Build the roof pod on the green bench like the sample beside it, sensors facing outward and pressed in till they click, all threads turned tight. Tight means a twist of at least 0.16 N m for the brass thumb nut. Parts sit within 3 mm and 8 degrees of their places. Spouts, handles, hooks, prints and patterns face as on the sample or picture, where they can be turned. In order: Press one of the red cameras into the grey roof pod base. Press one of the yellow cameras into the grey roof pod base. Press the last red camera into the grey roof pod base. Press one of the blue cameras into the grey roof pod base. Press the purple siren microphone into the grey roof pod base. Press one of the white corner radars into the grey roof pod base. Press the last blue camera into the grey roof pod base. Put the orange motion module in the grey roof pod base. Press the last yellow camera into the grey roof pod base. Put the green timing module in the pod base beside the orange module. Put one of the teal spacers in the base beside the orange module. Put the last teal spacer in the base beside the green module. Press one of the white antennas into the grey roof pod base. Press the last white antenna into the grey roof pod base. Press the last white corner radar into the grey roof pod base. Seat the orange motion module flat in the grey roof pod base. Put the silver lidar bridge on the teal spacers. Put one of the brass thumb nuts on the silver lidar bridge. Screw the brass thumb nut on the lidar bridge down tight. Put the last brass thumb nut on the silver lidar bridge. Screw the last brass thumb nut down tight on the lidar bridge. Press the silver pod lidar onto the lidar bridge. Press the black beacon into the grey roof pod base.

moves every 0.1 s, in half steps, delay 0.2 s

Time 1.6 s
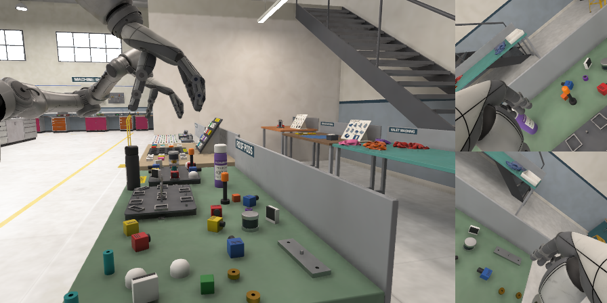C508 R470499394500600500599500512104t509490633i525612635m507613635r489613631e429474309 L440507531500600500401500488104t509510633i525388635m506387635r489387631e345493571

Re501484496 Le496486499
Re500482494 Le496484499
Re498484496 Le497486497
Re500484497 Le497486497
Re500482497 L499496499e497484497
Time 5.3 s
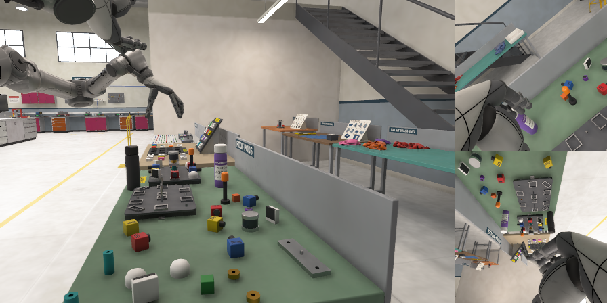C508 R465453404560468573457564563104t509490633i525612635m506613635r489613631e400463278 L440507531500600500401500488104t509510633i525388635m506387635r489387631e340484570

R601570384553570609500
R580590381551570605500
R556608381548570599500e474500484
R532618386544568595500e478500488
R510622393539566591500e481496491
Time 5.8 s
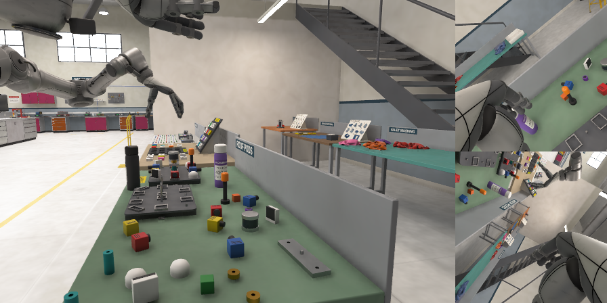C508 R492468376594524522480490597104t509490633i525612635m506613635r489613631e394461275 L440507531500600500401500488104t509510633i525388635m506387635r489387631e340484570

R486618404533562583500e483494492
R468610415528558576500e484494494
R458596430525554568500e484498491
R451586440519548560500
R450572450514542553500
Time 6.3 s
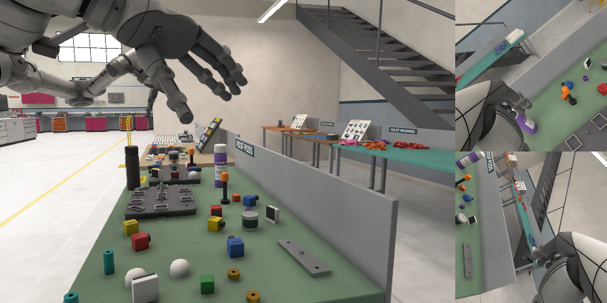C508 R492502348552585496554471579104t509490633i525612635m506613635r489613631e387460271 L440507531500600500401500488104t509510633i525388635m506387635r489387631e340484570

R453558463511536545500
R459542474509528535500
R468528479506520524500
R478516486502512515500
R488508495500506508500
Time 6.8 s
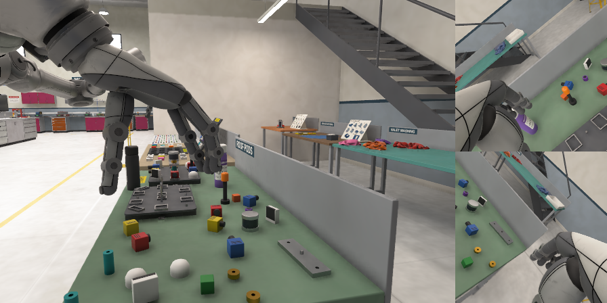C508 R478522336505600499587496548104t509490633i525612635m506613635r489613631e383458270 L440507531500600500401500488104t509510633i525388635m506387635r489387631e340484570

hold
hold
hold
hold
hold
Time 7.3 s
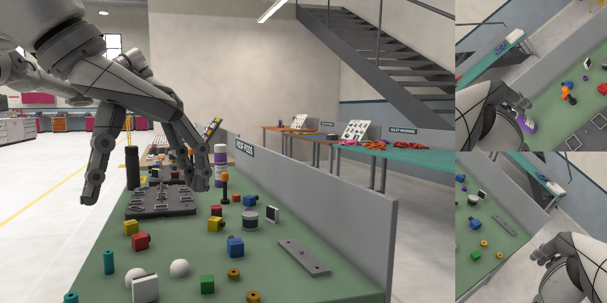C508 R476524335500600500589500545104t509490633i525612635m507613635r489613631e383458270 L440507531500600500401500488104t509510633i525388635m506387635r489387631e340484570

hold
R496496499
hold
hold
R497498500
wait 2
B500494504
B499483511
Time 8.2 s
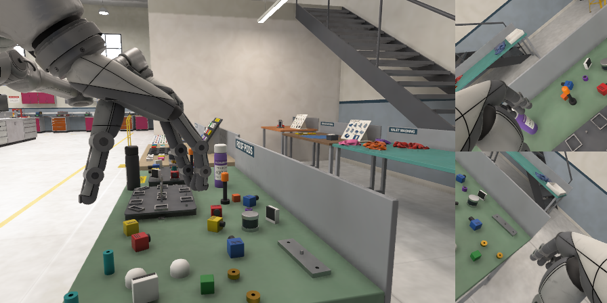C508 R475524334500600500589500545104t509490633i525612635m506613635r489613631e383458270 L440507531500600500401500488104t509510633i525388635m507387635r489387631e340484570

B499471519
B499460526
B500451532
B500444538
B500438541
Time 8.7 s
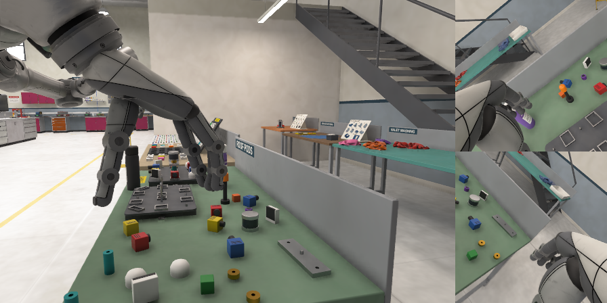C508 R481523331500600500586500551104t509490633i525612635m506613635r489613631e391458262 L433507525500600500402500482104t509510633i525388635m506387635r489387631e333484560

B500435543
B500435544
B500436543
B500439540
B499446536
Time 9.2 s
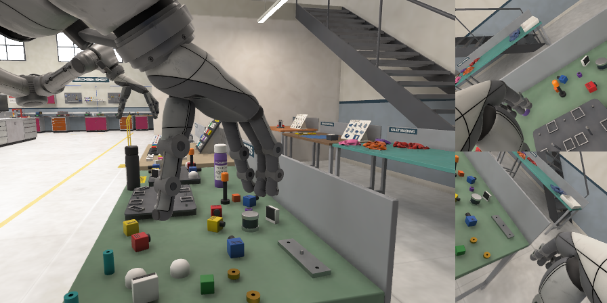C508 R498524324500600500577500564104t509490633i525612635m506613635r489613631e419458243 L420506508500600500406500467104t509510633i525388635m506387635r489387631e316484528

B499454531
B499463525
B500474517
B500487509
hold
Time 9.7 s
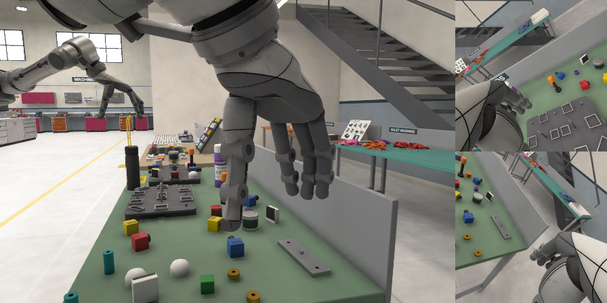C508 R511524320500600500569500572104t509490633i525612635m506613635r489613631e444458229 L412506493500600500410500456104t509510633i525388635m506387635r489387631e305484499

hold
hold
hold
hold
hold
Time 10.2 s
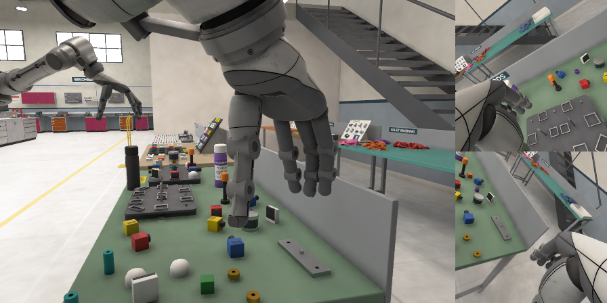C508 R511523321500600500569500573104t509490633i525612635m507613635r489613631e447458228 L410507494500600500411500455104t509510633i525388635m506387635r489387631e304484496

hold
hold
hold
Lr500502500
Lr499521500
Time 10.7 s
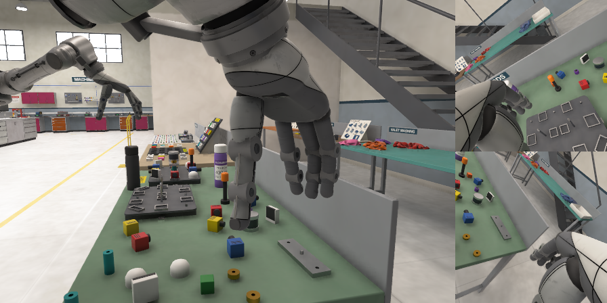C508 R512524321500600500569500573104t509490633i525612635m507613635r489613631e447458228 L411507493500600500411500455104t509510633i525388635m506387635r489387631e304484496

Li501500500r499555485
Lr500562458
Lr501542444
Lr502514459
hold
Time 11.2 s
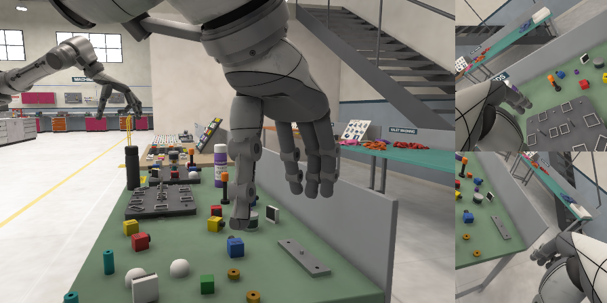C508 R512524321500600500569500573104t509490633i525612635m506613635r489613631e447458228 L411507493500600500411500455104t509510633i526388635m506387635r488455590e304484496

Lr501500495
L500498497t501496501i500502501m500502500
L509500492500498500500t501493501i500506501m500505500
L523502486500494500500t501491500i500509500m500508500
L547514475500488500500t502490500i500508499m500510500
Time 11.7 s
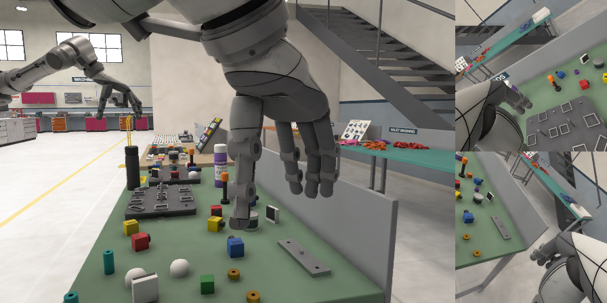C508 R512524321500600500569500573104t509490633i525612635m506613635r489613631e447458228 L411507493500600500411500455102t509508634i526389635m506389635r490457572e304484496

L565528464500484500500t502490500i500505498m500511500
L578540455501482499500t502490500i500505499m500511500
L584548451501480499500t502490500i500507500m500511500
L584554451501480499500t501496500i500510500m500510500
L582556453500482500500t501496500i500506500m500505500
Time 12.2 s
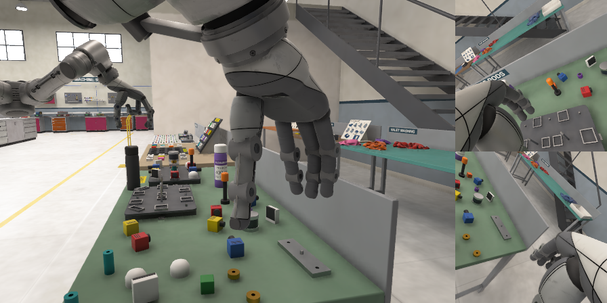C508 R512524321500600500569500573104t509490633i525612635m506613635r489613631e447458228 L427514484500600500418499443072t512492634i526402635m506405635r490457572e323492497

L581558454500482500500t501497500i500505500m500504500
L581562454501480499500t501496500i500505500
L578564455501480499500t500491499i500506500m500506499r500499498
L577564456500482497500t500500501i500501500m500501500r499500500
L576566458500482497500t500501500i500500501
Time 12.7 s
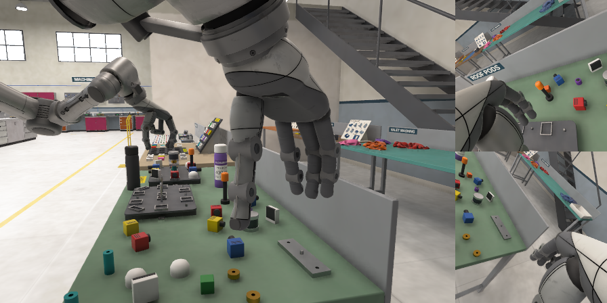C508 R512524321500600500569500573104t509490633i525612635m506613635r489613631e447458228 L450530472499600500430499429055t513485634i526413635m506414635r490457572e352507488

L576568458501482499500i500499500r500500501
L576570460501482499500
L574570462500482497500e571522435
L573572460499482499500e568516432
L569574462499482499500e567514428
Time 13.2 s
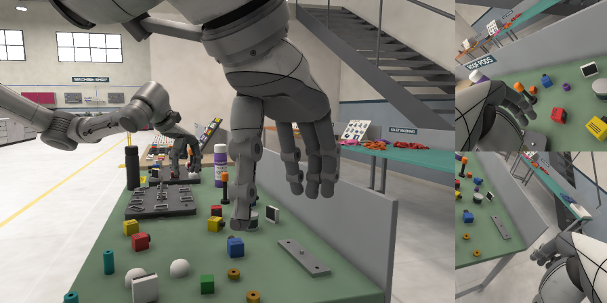C508 R512524320500600500569500573104t509490633i525612635m507613635r489613631e447457228 L472548460499600500443500418054t513484634i526414635m506415635r489457572e374517473

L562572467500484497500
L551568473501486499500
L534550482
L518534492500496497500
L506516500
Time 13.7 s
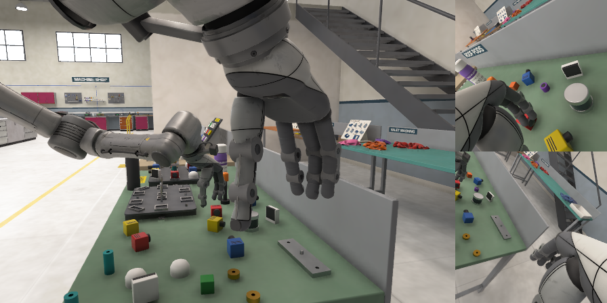C508 R512524320500600500569500573104t509490633i525612635m507613635r489613631e447457228 L490567450499600500455500411054t513484634i526414635m506415635r489457572e391520454

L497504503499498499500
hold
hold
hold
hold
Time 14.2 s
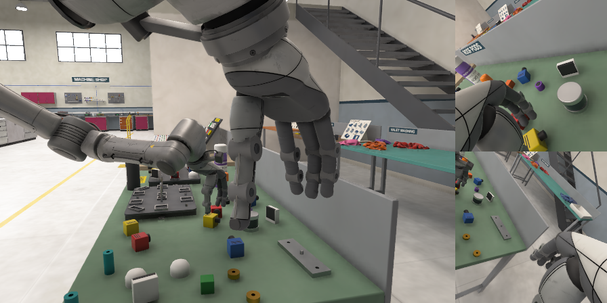C508 R512524320500600500569500573104t509490633i525612635m506613635r489613631e447457228 L491570450500600500456500410054t513484634i526414635m506415635r489457572e393521450

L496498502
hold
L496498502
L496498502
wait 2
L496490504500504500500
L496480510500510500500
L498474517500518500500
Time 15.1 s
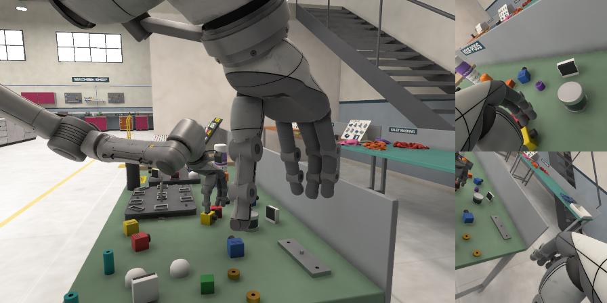C508 R512524320500600500569500573104t509490633i525612635m507613635r489613631e447457228 L491570450500600500455500411054t513484634i526414635m506415635r489457572e393521451

L499474526499526499500
L497476530499532499500
L498482533500536500500e477478547
L498488533500536500500
L498490533499536499500
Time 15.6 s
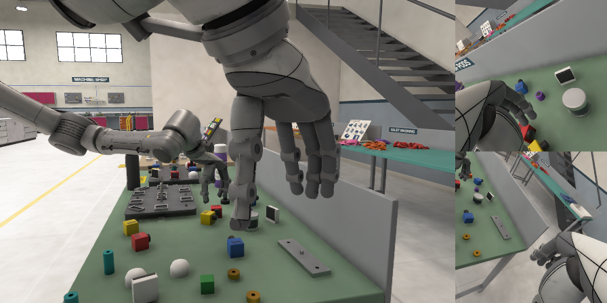C508 R512524321500600500569500573104t509490633i525612635m507613635r489613631e447457228 L491564457499600500434500425054t513484634i526414635m506415635r489457572e388517461

L498492533499536499500
L498496533499536499500
L498502536499536499500
L498504536499536499500
L498508533499536499500
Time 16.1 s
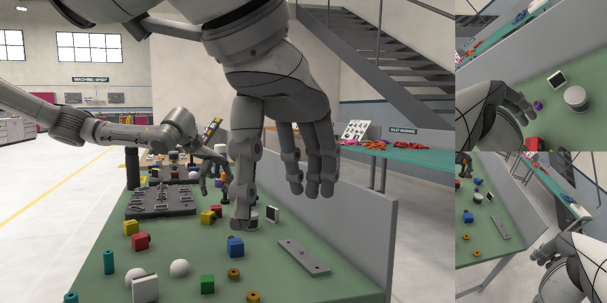C508 R512524320500600500569500573104t509490633i525612635m506613635r489613631e447457228 L491563466500600500413500451054t513484634i526414635m506415635r489457572e381513471

L498512533499536499500
L498518533500534500500e497478516
L497522527501530499500e502482510
L497522521500520497500
L496518513499512499500
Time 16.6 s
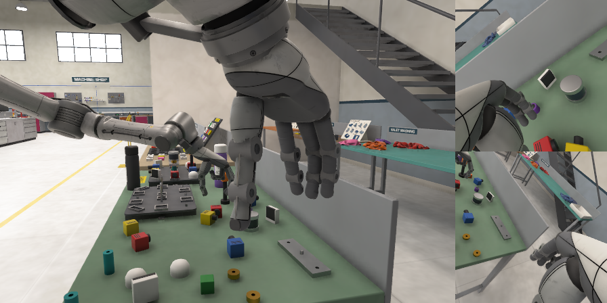C508 R512524320500600500569500573104t509490633i525612635m506613635r489613631e447457228 L491567474499600500402499479054t513484634i526414635m506415635r489457572e378509475

L497510506
hold
hold
hold
hold
hold
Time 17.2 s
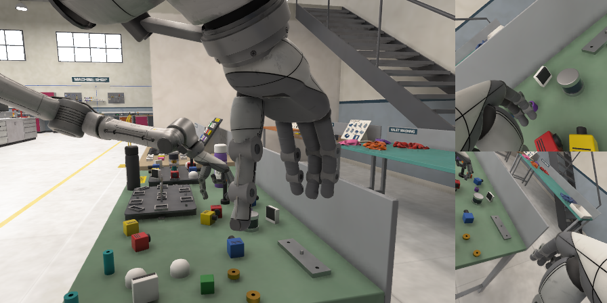C508 R512524320500600500569500573104t509490633i525612635m506613635r489613631e447457228 L492570476500600500401500487054t513484634i526414635m506415635r489457572e378508476

L496498499
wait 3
L497516500500502500500t501496500i500503500m500503500
L497532500t501495500i500505500m500505500
L497540500t501495500i500505500
L497538500t501496500i500505500m500505500
L497528500t501497500i500505500m500505500
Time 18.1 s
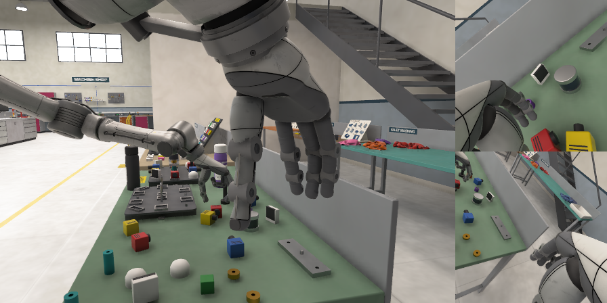C508 R512524320500600500569500573104t509490633i525612635m506613635r489613631e447457228 L491575476500600500401500488046t514480634i526417635m506418635r489456572e379510474

L497518500t500497500i500505500m500505500
L497508500t500497500i500505500m500505500
Lt500497500i500504500m500505500
Lt500497500i500504500m501505500
Lt500501500i500505500m501500500
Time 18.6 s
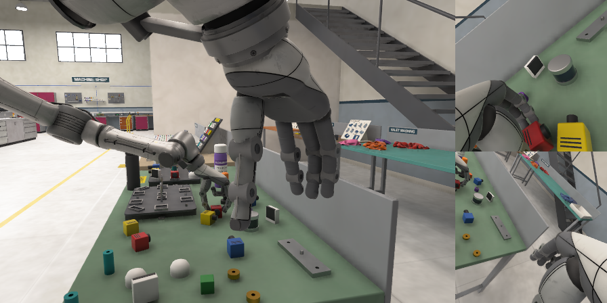C508 R512524320500600500569500573104t509490633i525612635m506613635r489613631e447457228 L491581475500600500401500488035t514476634i526424635m506425635r489456572e379513472

Li500505500
Lt500495500i500501500m500504499r500500499
Lt501484497i499504498m499508497r500500497
Lt502476494i499508497m499511496r500500497
Lt502476493i499510497m499511496r500500497
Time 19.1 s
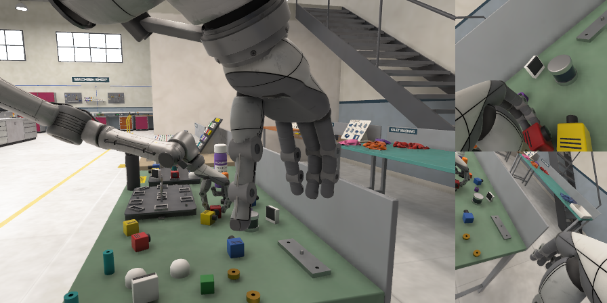C508 R512524320500600500569500573104t509490633i525612635m506613635r489613631e447457228 L491581475500600500401500488033t514477634i526429636m507427635r489456572e379513472

Lt502477494i499511497m500512496r500500497
Lt502477494r500500497
Lt502477494i498511497r500500497
L497496500t502474492i498512497m499513495r500500497
L496486502t503472491i498513496m499514494r500499497
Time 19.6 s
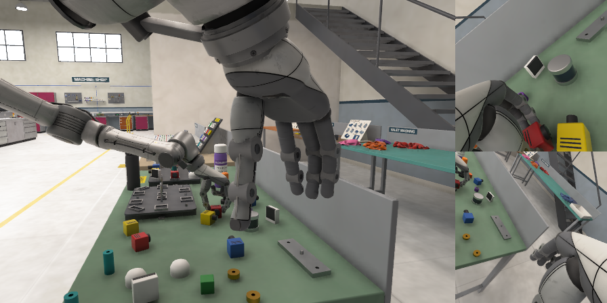C508 R512524320500600500569500573104t509490633i525612635m507613635r489613631e447457228 L491581475500600500401500488029t515474634i526429635m507428635r489456566e379513472

L493472502t503472491r500499497
L483450501t502472491m499515494
L469436502t502472491r500499498
L445444505500498500500t502472491
L420462506499496501500t502472491r499498499e433486545
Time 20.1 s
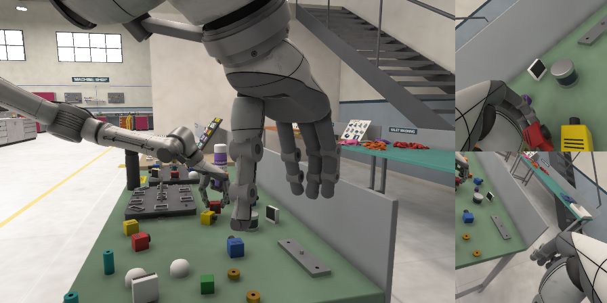C508 R512524321500600500569500573104t509490633i525612635m507613635r489613631e447457228 L489574476500600500401500487029t515474634i526429635m507429635r489455562e375509477

L405478507499496501500t502472491e420490544
L401490506499496501500t502472491e416496537
L400498507499496501500t502472491e414498530
L403498507499496501500t502472491e415494526
L408500507499496501500t502472491e422492521
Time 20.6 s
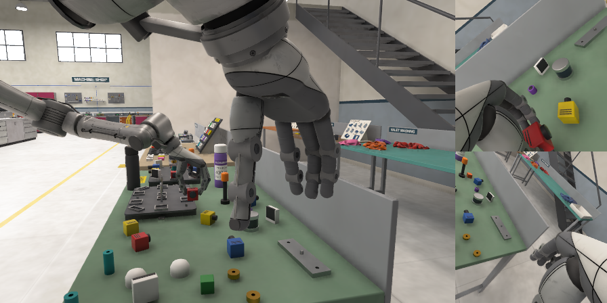C508 R512524321500600500569500573104t509490633i525612635m506613635r489613631e447457228 L467566477500600500401500484029t515474634i526429635m507429635r488453560e352508488

L417504506499496501500t502472491
L438506503t502472491
L463508502499498501500t502472491
L483506501t502472491
Lt502472491
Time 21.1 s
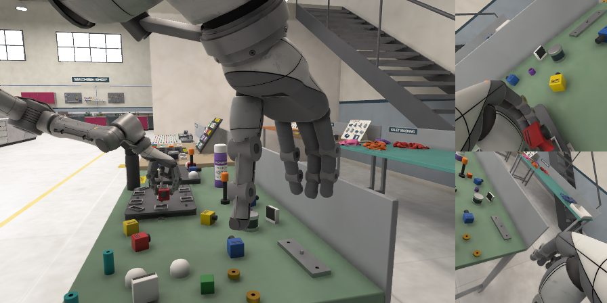C508 R511524321500600500569500573104t509490633i525612635m507613635r489613631e447458228 L448567478500600500402500481029t515474634i526429635m507429635r488453560e336507491

Lt502472491
Lt502472491
L497498497t502472491
L497510497503498500500t502472491
L500522497t502472491
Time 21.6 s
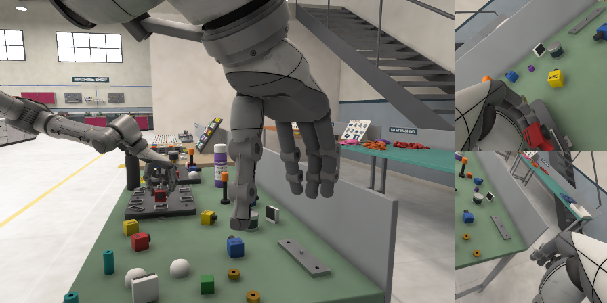C508 R512524321500600500569500573104t509490633i525612635m507613635r489613631e447458228 L446568478500600500402500480029t515474634i526429635m507429635r488453560e335507492

L500522497t502472491
L499516499t502472491
L497514500t502472491
L497512500t502472491
Lt502472491
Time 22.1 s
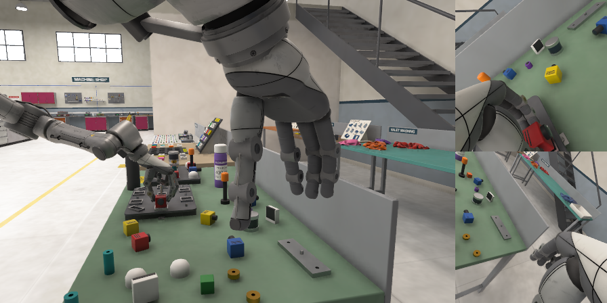C508 R512524321500600500569500573104t509490633i525612635m506613635r489613631e447458228 L446573478499600501402500480029t515474634i526429635m507429635r488453560e335510490

Lt502472491
Lt502472491
Lt502472491
Lt503467488i498516495m499517493
L497500500t504460483i497520493m498521491
L497504500t504459483
L499508499t504459483
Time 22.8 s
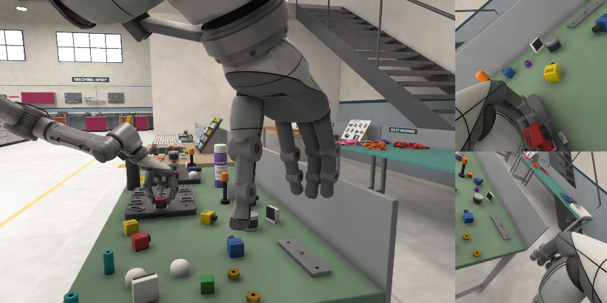C508 R512524321500600500569500573104t509490633i525612635m506613635r489613631e447458228 L446574478500600501402500480028t515473634i526429635m508428635r488453560e335511489

L497514500500498500500t504459483i497521493
L497520500t504459483
L497528500t504459483
L496532502t505459483
L496536502t505458482
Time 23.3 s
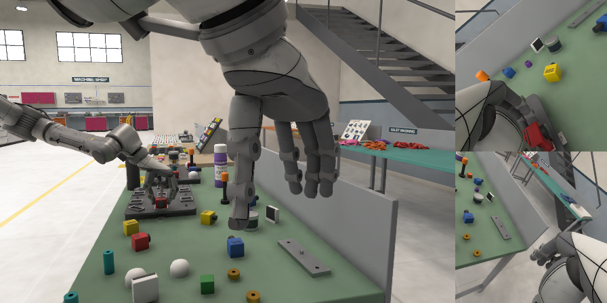C508 R511523320500600500569500573104t509490633i525612635m506613635r489613631e447458228 L447575478500600501402501479028t515474634i524429635m506429635r488453560e335512489

L496538502t505458482
L494536500t505458482
L494536500t505458483
Lt505458483
L494534500t505457483
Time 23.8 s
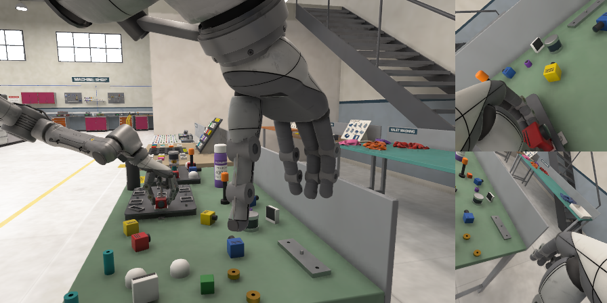C508 R511524320500600500569500573104t509490633i525612635m507613635r489613631e448458228 L447575478501600502402501479028t515474633i524430635m506430634r488453560e336512489

L494524500t505457483
L494512500t505457483
L494502500t505457483
L494494500t505457483
L496492499t505457483m500520491
Lt505458483
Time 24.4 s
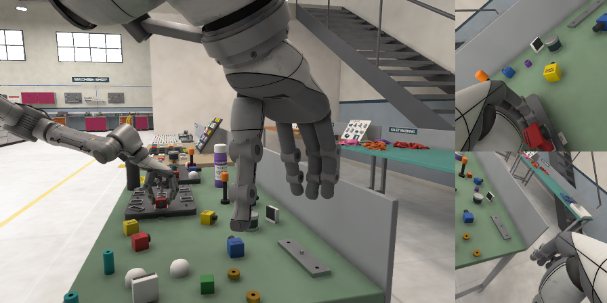C508 R512524321500600500569500573104t509490633i525612635m506613635r489613631e448458228 L447575478500600501402500479028t515474633i524430635m506430635r488453560e336512489

Lt505458483
Lt505458483i498521492m499521490
Lt503468489i499516495m499516493
L497496500t501489498i500506499m500506498
L497498500t500501500i499500500m501500500
Li499499500m501499500
hold
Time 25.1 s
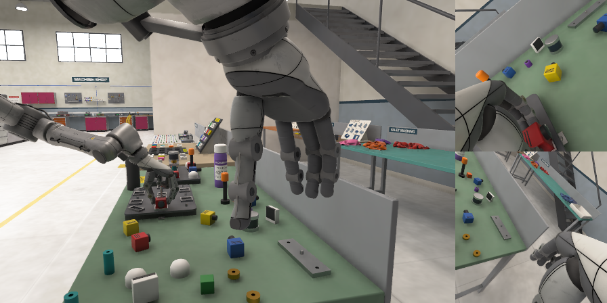C508 R512524321500600500569500573104t509490633i525612635m507613635r489613631e447457228 L447574478500600501402500479030t514475634i525429636m506429635r488453560e335512489

Lt500500499i500499500m500500499
Lt500502500i500498500m499498500
Li500497500m499497500r500501502
L499490499t499504500i500494500m500493500r500502505
L499478499t499505500i501492500m501492500r500501506
L507462495500494500500t499507500i501490500m501491500r501501506
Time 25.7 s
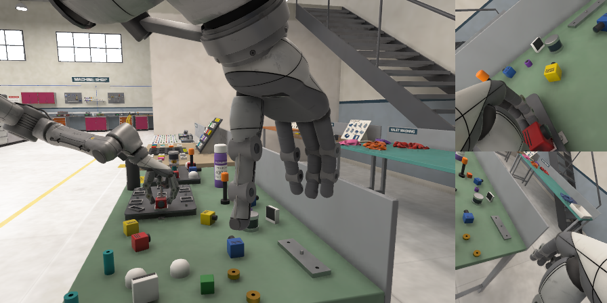C508 R512524321500600500569500573104t509490633i525612635m506613635r489613631e447458228 L446574478500600501402500479039t514478634i524423636m506423635r489454563e335511489

L519450490500486500500i501494500r501501505e530486503
L535458485500476500500r500502504
L546480479500468500500t500500501
L551496479500464500500
L554498479500464500500t500499500r500500501
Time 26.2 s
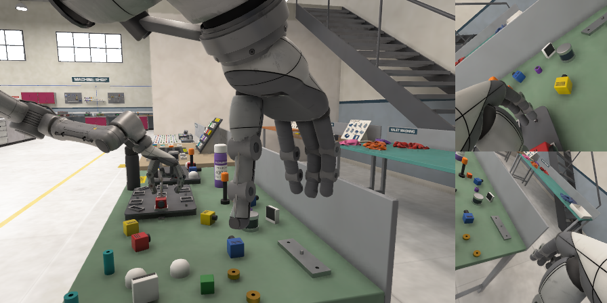C508 R512524321500600500569500573104t509490633i525612635m507613635r489613631e447457228 L452565476500600501406500466054t513485634i526414636m507414636r489457570e340509489

L553498477500464500500
L551498476501464499500
L550498477501462499500
L551500479500462500500
L553502477501464501500
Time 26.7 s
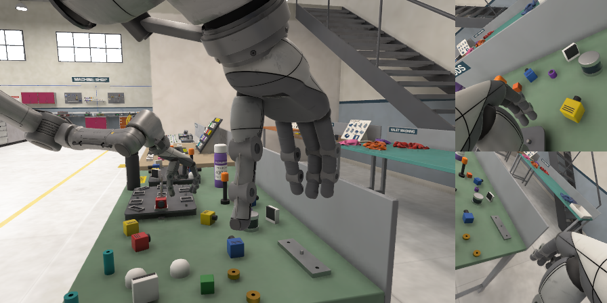C508 R512524321500600500569500573104t509490633i525612635m506613635r489613631e447457228 L468565470500600500425500433053t513484634i526414636m507414636r489457571e363520477

L553506477503464500500e581504446
L548512479501466499500
L543516482501468499500
L532520485500476500500
L519518490500484500500
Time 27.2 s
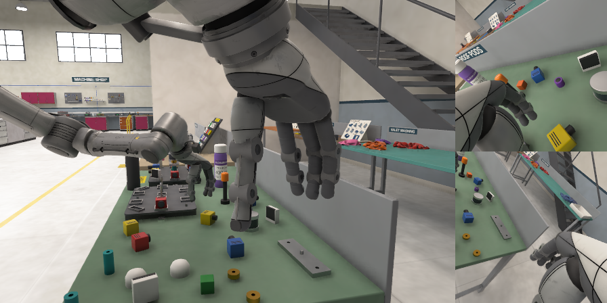C508 R512524320500600500569500573104t509490633i525612635m506613635r489613631e447458228 L481567464499600500448499414053t513484634i526414636m507414636r489457571e379521466

L508512497501492499500
hold
hold
hold
L499514501i500501500m500501500
